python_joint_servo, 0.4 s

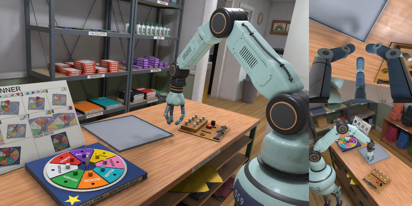R joints 72 43 90 8 45 77, 161 -533 81, 1 1 -100, -91 -42 -1, 25, tips 0 -21 146, 18 10 147, -18 10 147. Torso joints 306. Base. Camera 570 582 502, -26 -93 -27, -97 24 10
arm.servo_j([1.263, 0.757, 1.574, 0.147, 0.790, 1.343])
arm.gripper.move(0.025)
arm.move_thumb(0.000, -0.021, 0.146)
arm.move_index(0.018, 0.010, 0.147)
arm.move_middle(-0.018, 0.010, 0.147)
torso.move(0.306)
base.move(0.000, 0.000, 0.000)

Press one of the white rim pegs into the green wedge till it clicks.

arm.servo_j([1.415, 0.859, 1.377, 0.128, 0.899, 0.957])
arm.gripper.move(0.026)
